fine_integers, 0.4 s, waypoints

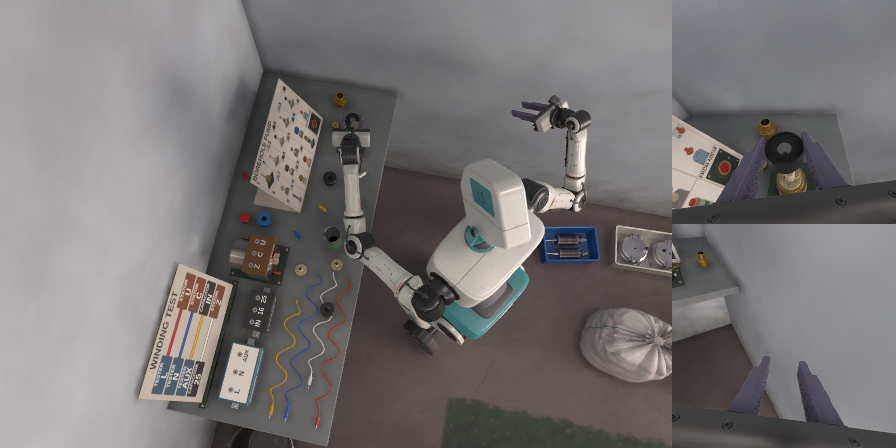R 288 -556 166, 73 -6 -68, -8 -100 0, 41. L 702 -97 183, 55 -61 -57, -74 -68 1, 52. Base. Camera 51 539 1912, 23 -17 -96, -71 -70 -4
28781,-55597,16581,28482,-1146,12383,4097,70226,-9656,18331,22862,-9976,11891,5176,0,0,0

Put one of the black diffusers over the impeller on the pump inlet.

28785,-55604,16578,28501,-1144,12355,4097,70251,-9613,13017,22860,-9971,11900,4799,2,3,1
